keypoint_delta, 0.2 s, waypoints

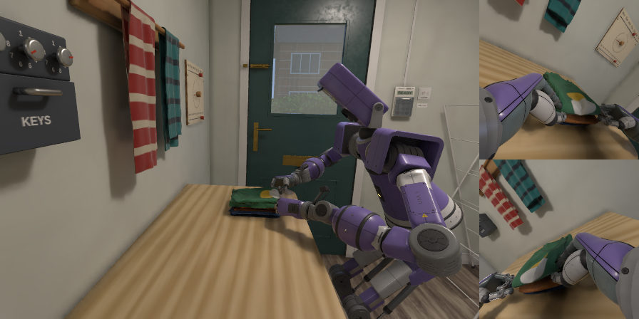R 183 391 1111, -28 34 -90, -96 -16 23, 5, tips 15 32 124, 16 61 125, 6 43 74, -10 40 67. L 181 390 951, -4 40 92, 99 13 -2, 1, tips 15 -34 124, 16 -57 126, 6 -44 74, -10 -40 66. Base. Camera 449, 0 21 98, 100 -2 0

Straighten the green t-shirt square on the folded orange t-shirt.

R498499501496500502505502500t499503500i500496500m500500500r500500499 L498500500496499501505501501t500496500i501506499m500500501r500500500
